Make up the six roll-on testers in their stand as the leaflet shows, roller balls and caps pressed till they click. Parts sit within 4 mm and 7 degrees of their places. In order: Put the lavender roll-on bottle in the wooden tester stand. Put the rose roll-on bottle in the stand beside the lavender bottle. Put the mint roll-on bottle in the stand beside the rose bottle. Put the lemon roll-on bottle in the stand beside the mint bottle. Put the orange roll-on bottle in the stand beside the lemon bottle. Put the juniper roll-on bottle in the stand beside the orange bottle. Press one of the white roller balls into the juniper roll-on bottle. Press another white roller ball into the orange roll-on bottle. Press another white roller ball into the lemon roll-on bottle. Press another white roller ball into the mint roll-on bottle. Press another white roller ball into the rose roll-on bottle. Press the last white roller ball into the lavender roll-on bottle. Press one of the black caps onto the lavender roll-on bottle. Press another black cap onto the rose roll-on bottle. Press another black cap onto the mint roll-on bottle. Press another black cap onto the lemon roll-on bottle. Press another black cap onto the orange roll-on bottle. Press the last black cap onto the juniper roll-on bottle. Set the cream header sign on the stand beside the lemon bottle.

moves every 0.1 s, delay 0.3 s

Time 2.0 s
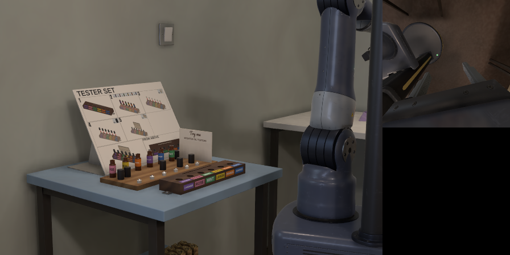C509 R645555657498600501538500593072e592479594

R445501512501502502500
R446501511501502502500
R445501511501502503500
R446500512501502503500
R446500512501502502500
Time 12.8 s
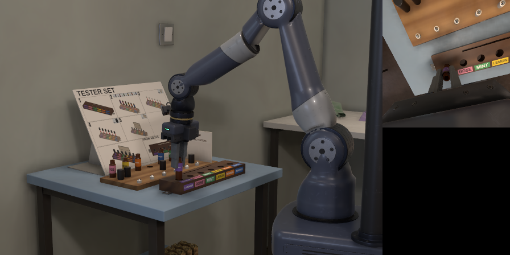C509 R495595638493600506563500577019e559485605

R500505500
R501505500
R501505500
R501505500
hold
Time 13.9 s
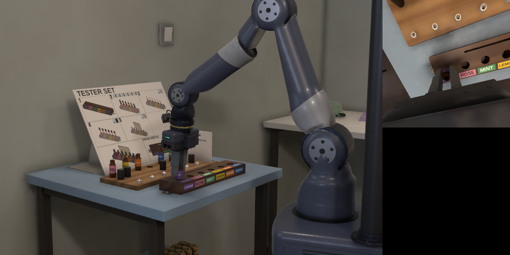C509 R495600638493600506563500577019e556486606

hold
hold
hold
R500488500
R499474501
R494462503
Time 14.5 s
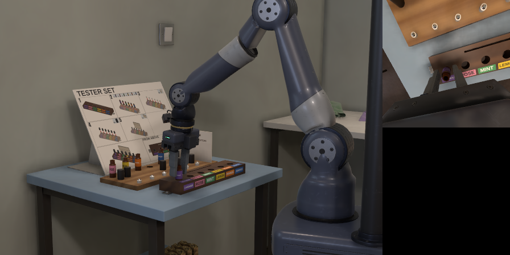C509 R495600638492599506563500577034e556486606

R486457507
R472462513
R461472519
R454482522500499500500
R452488523500499500500
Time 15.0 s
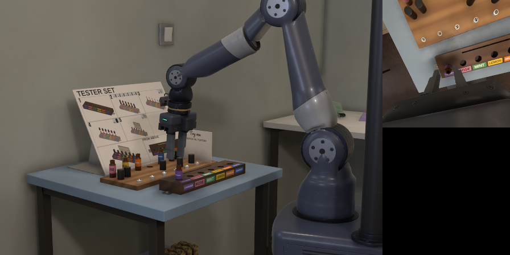C509 R490583640492599507563500577034e560485604

R450494523500499500500
R450500524
R451507523
R455513521500499501500
R462521518
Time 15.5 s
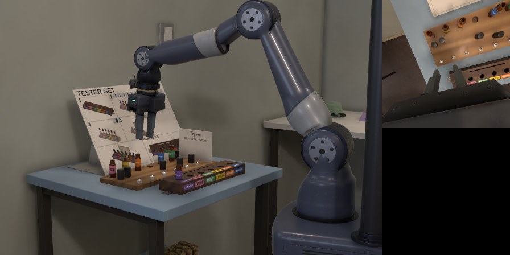C509 R464576652493600506563500578034e539497614

R473525513
R486523507
R496517503
R500509501
hold
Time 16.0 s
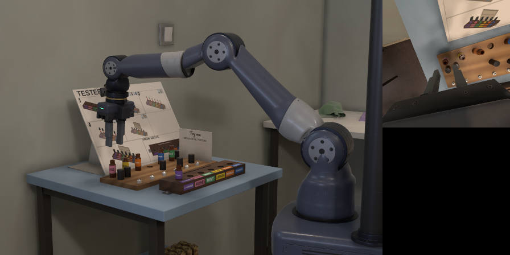C509 R444586661493600506562500579034e523515622

hold
hold
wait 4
R502509499
R502518499
R501522499
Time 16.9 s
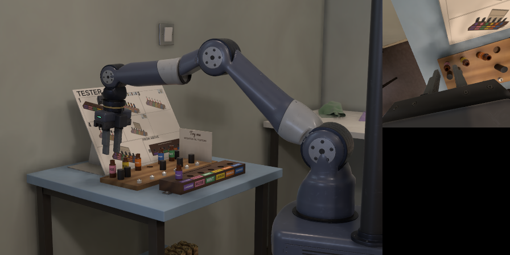C509 R443590662492599506562500579034e523515622

R501521500
R501518500
R501511500
R501505500
hold
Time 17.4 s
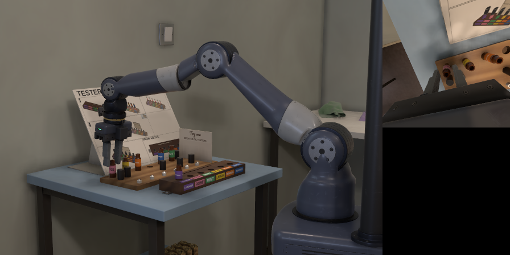C509 R444600662492599506562500579034e521518623

hold
R501499500500500500466
hold
hold
hold
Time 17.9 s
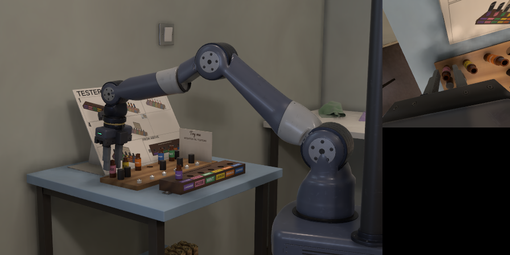C509 R444602662492599506562500579029e521518623

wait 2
R501490500
R502478499
R509467498
R519463496
R531466493
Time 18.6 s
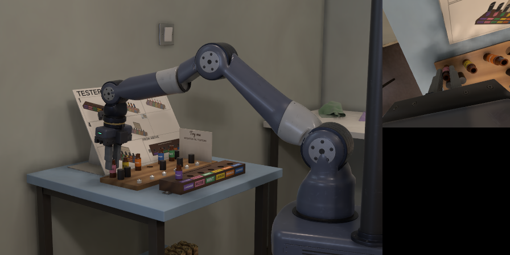C509 R444599662492599506562500579019e522517622

R540473491
R545480490500501499500
R547484489
R548488489
R549491488
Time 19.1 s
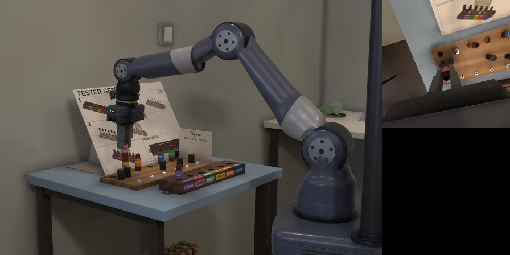C509 R458583658491599506562500579019e537499617

R549496488500501500500
R549501488
R548507489
R544513490500501499500
R535520492
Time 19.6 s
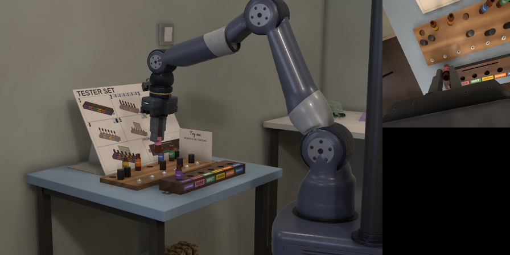C509 R485579652492599507563500578019e558486608

R524523495
R511520498
R504515499
R501508500
hold
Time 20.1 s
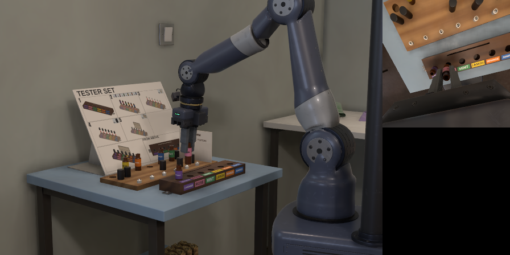C509 R503588647492599507564500577019e566483605

hold
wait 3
R500501500
R500503500
R501505499
R501505499
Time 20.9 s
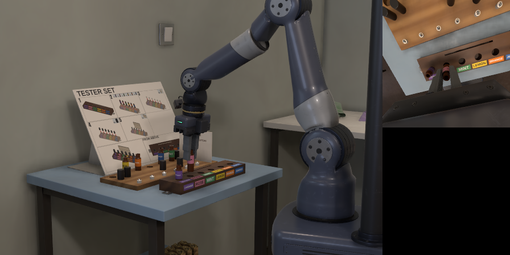C509 R503591647492599507564500577019e565483606

R500505500
R500505500
R500506500
R500505500
R501505500
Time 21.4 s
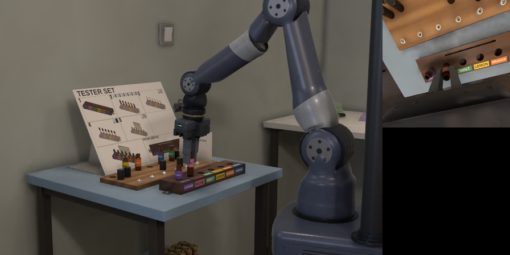C509 R503594647493599507564500577019e563484607

R501505500
R501506500
R501505500
R500505500
R500505500
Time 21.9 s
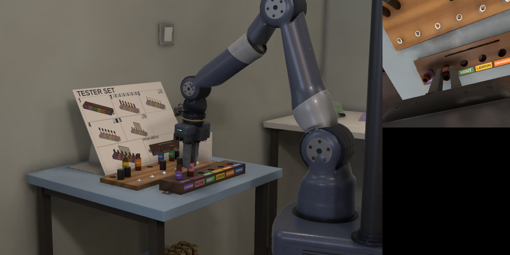C509 R503597647492599507564500577019e561485608

R501505500
R501503500
hold
hold
R500500500500500500515
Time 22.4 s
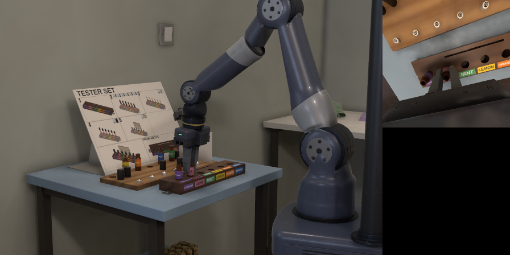C509 R503600647492599507564500577019e560485609

hold
hold
R501499500
hold
hold
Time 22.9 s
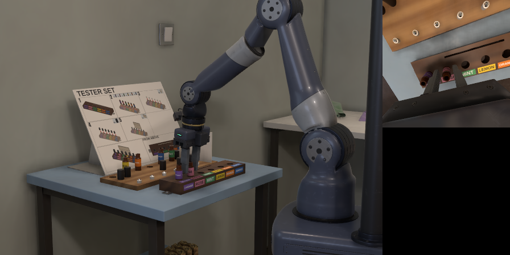C509 R503600647493600507564500577034e560485609

R501498500
R501488500
R500475501
R499464506500495501500
R497457513500489501500
R495460525500485500500
R492468536500482499500
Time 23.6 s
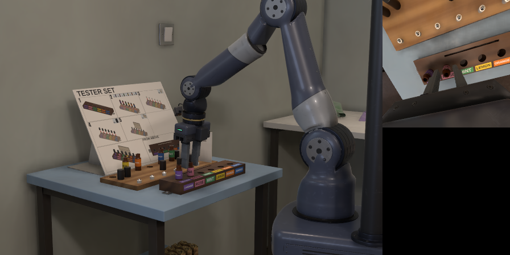C509 R503593647492599507563500578034e565483606

R490477544500481500500
R489483546500481500500
R489488548500482500500
R489492549500482500500
R489496549500481500500
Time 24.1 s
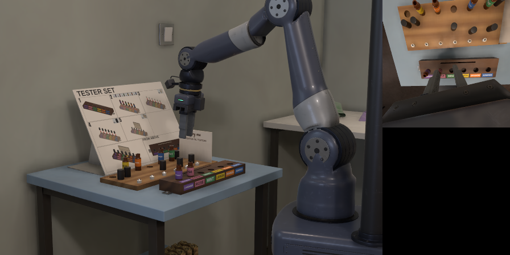C509 R499575665490599504536500593034e563486613

R489499550501481500500
R489503550501481501500
R489508548501482501500
R490514546501482500500
R490520544501482500500
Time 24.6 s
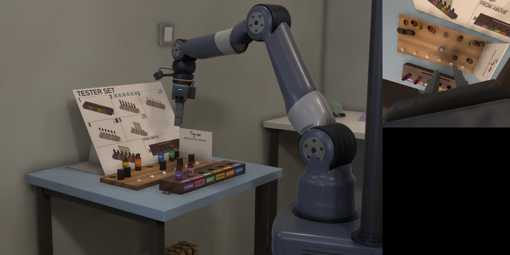C509 R492572692490600500501501600034e552498633

R492525535500483501500
R495527523501486501500
R498523512501491500500
R499516503501496500500
R500508500
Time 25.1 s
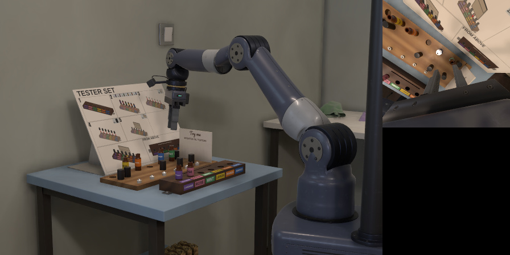C509 R487583714490599496468501595034e543518650

hold
hold
hold
hold
hold
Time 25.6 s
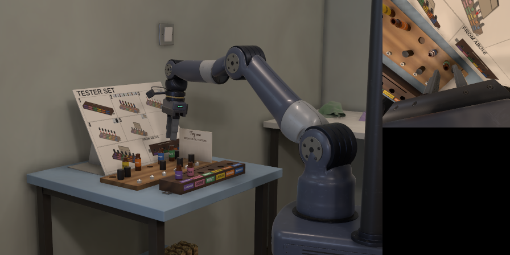C509 R487589716491599496463500593034e542521652

hold
R501498498
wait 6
R500509499
R500519499
R500524499
R500522499
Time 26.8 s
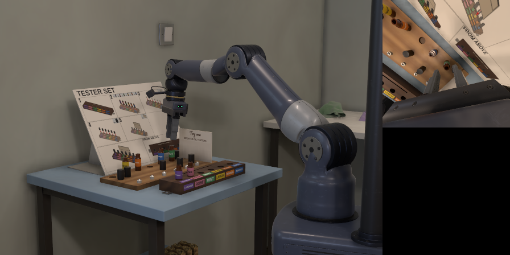C509 R487589716491599496463500593034e542520651

R500518499
R501511499
R501506499
hold
hold
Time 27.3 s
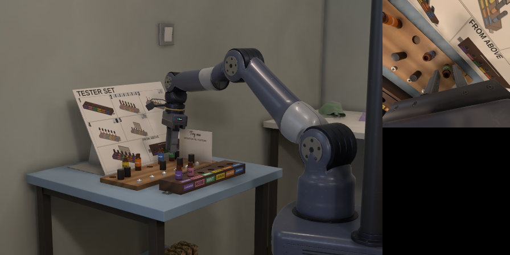C509 R486601716491599496463500593034e541523652

R501499500500500500466
hold
hold
hold
hold
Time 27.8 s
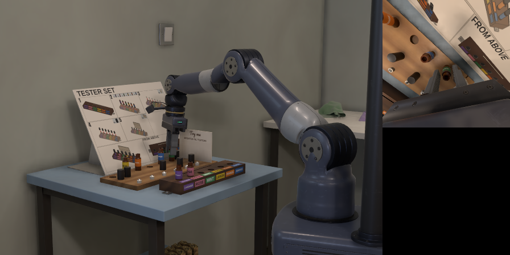C509 R486602716491599496463500593024e541523653

hold
R501488499
R501476497
R504466490
R509463481
R514465468
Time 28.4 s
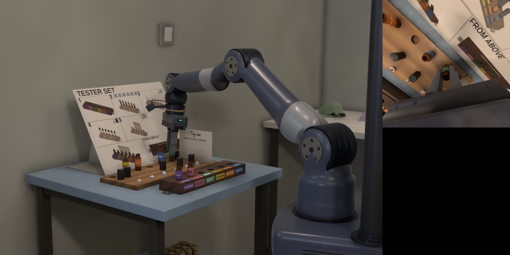C509 R487597716491599496463500593019e542521652

R517473460
R518480456
R520484453499501500500
R520488452
R521492452
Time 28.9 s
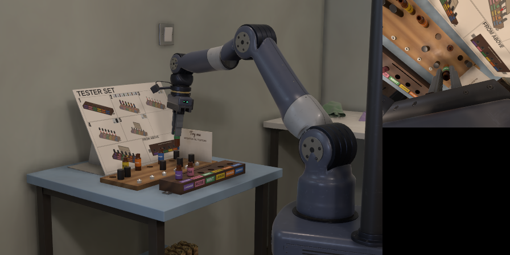C509 R494582699490599497463500593019e550502637

R521496452500501499500
R520501452
R520507452
R519513455
R515519465
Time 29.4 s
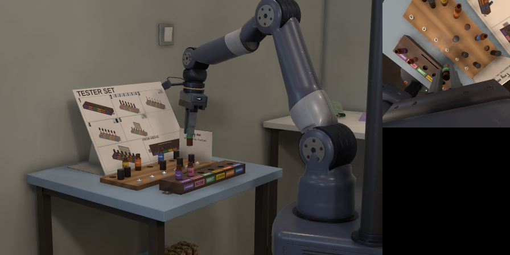C509 R504579672491600497464500593019e563487618

R510523477499501500500
R505521488
R502516496
R501508500
R501502500
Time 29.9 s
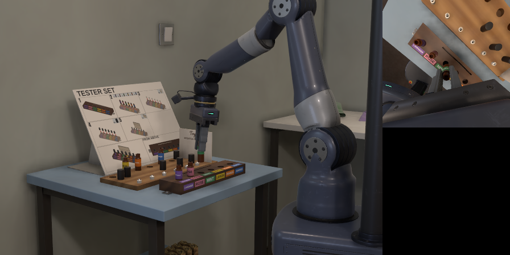C509 R511589656491600496465500594019e567484610

R500500500
hold
hold
hold
hold
hold
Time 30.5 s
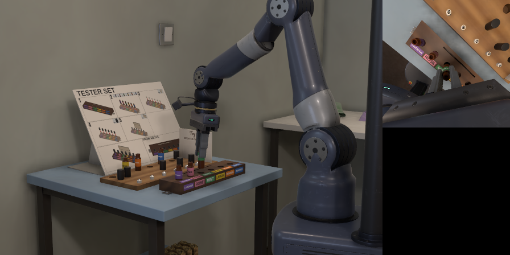C509 R511591656491600496465500594019e566484611

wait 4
R500501500
R500504500
R500506500
R501505499
R501505499
R500505500
R500505500
R500505500
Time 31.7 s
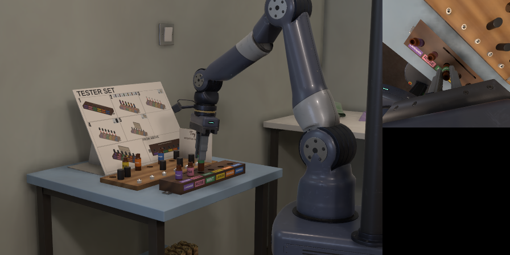C509 R511594656491600496465501594019e565485612

R500505500
R500506500
R501505500
R501505500
R501505500
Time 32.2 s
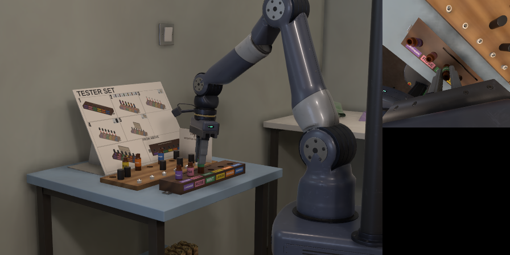C509 R511597656491600496465500594019e564485614

R500505500
R500505500
R500504500
hold
hold
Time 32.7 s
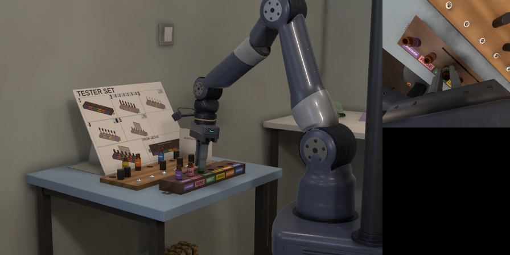C509 R511600656491599496465500594019e562486615

R501501500500500500515
hold
hold
hold
hold
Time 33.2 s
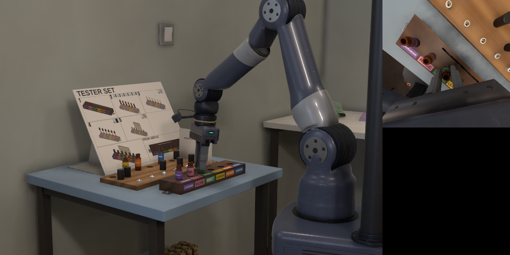C509 R511601656491600496465500594033e562486615

hold
R500489499
R499476500
R496464501501504500500
R489458503500509500500
R476460506500513500500
R464468510500516500500
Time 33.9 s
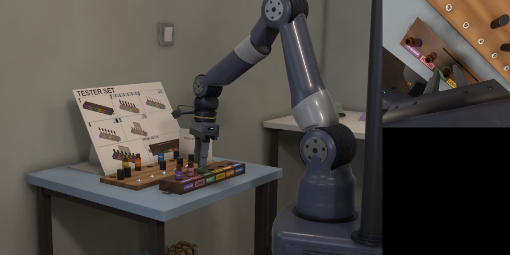C509 R510594656491600496466500594034e566484611

R457477512500517500500
R452483513500518500500
R451489513500518501500
R450494513500517501500
R449499514499517501500
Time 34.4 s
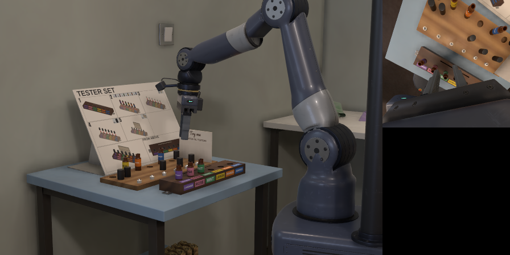C509 R493576661490600500493500600034e558487613

R451505514500517500500
R452512513500517500500
R457518511500516501500
R466524509500515501500
R477526507500513501500
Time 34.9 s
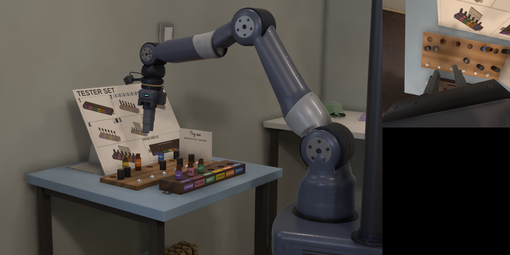C509 R466576668491600503526500597034e538501623

R489522504501508501500
R497516501501503501500
R501508500
R501502500
R501499500500500500500
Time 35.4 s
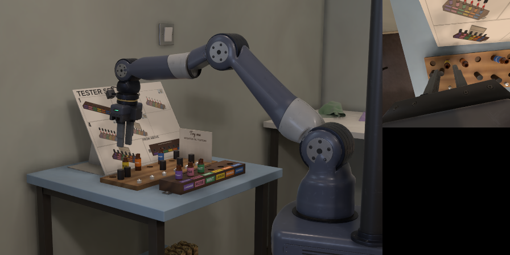C509 R452588672491600505546500589034e528513627

hold
hold
hold
hold
hold
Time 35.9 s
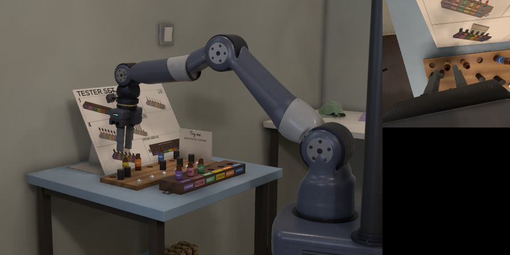C509 R452589672491599505547500588034e528513627

R501509500
R502519500
R502523500
R502521500
R501517500
R500512500
R501506500
hold
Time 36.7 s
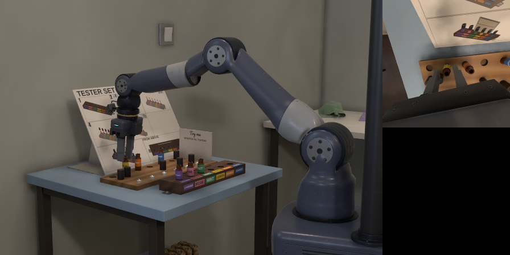C509 R452599672491600505547500588034e526515628

hold
R501499500500500500466
hold
hold
R500499499
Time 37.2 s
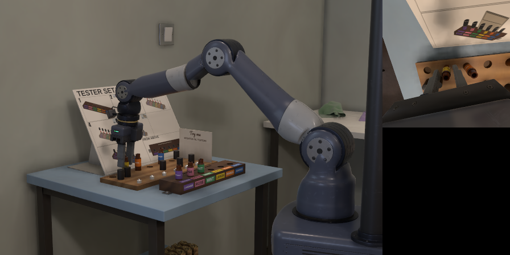C509 R452602673491599505547500588034e526516628

hold
hold
R501499500
hold
hold
R501488500
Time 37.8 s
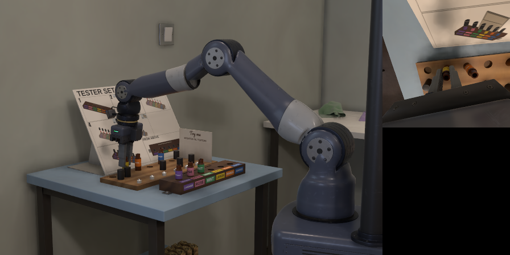C509 R452602672491600505547500588019e526516628

R503476500
R512466499
R523462498
R536466496500501500500
R545473496
R549480496
R551485496
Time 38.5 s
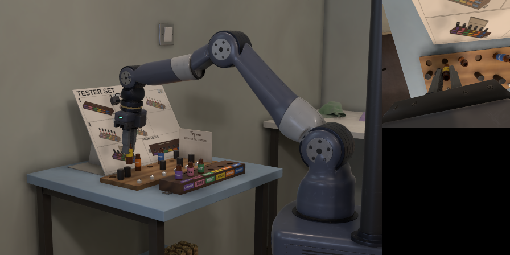C509 R459587672491599505547500588019e535505624

R552490495500501500500
R554492495
R553497495
R553501495499501499500
R553507495
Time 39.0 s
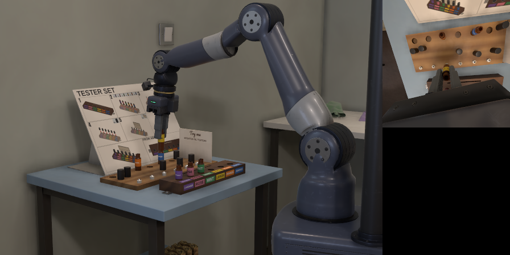C509 R486579669490599505548500588019e556489617

R548513496
R538520497
R528524498
R515521499
R505516499501501500500
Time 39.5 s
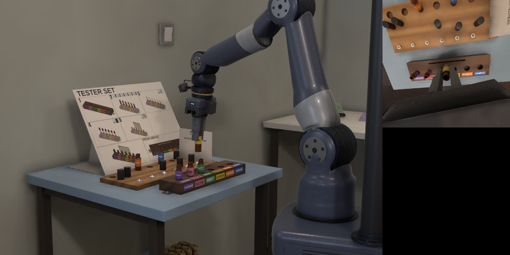C509 R513583666491599505549501587019e570483611

R500509500
hold
hold
hold
hold
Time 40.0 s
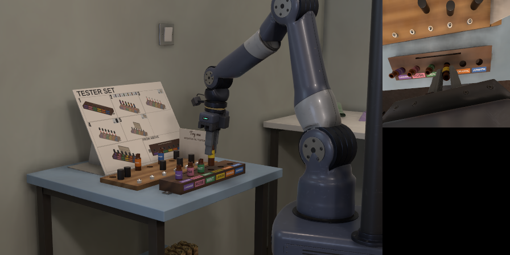C509 R519592666491599505549500587019e569484612

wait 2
R501501500
R501503500
R501505500
R500505499
R500505499
R501505500
R501506500
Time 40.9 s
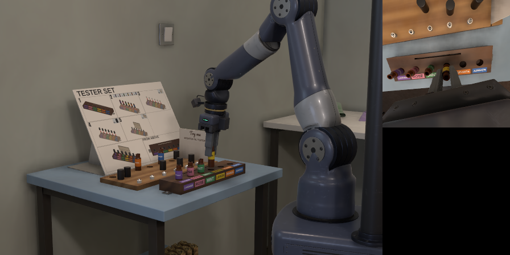C509 R519593666491599505549500587019e569484613

R500506500
R500505500
R500505500
R501505500
R501505500
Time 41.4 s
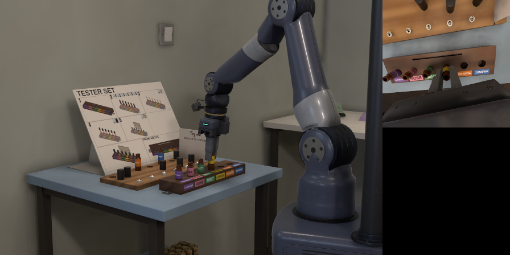C509 R519596666491599505549500587019e567485614

R500505500
R500506500
R501505500
hold
hold
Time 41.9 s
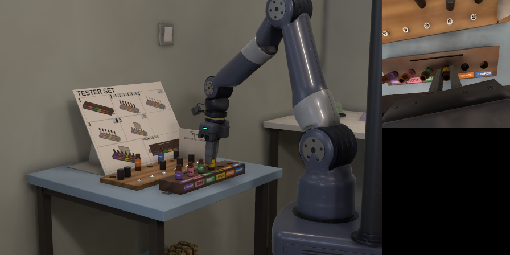C509 R519599666491599505549500587019e566485616

R500500500500500499515
hold
hold
hold
hold
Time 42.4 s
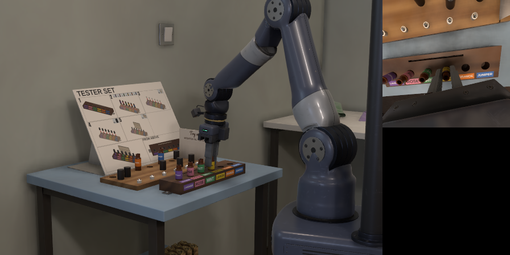C509 R519600666492600505549500587030e565486616

hold
R501489499
R500477500
R496466501
R489460503499501500500
R476463507499502500500
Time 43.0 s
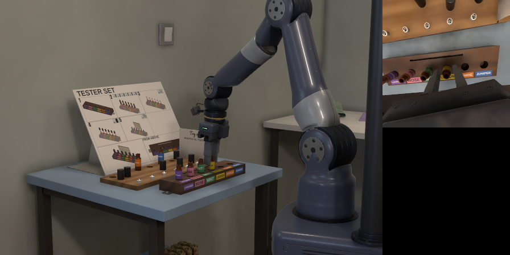C509 R519595666492600505549500587034e568484614

R463471511500503500500
R456480513500503500500
R454486513500503500500
R452491514500503501500
R452495514500503501500
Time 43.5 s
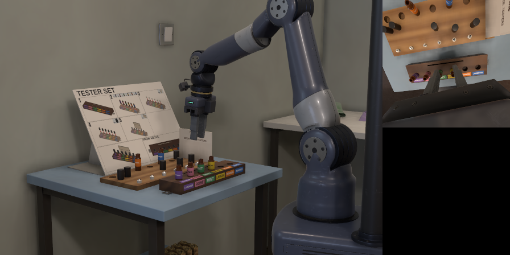C509 R504578671492600505553500585034e564485614

R452499514500503500500
R451503515500503500500
R453510514500503501500
R457516513500503501500
R467521510
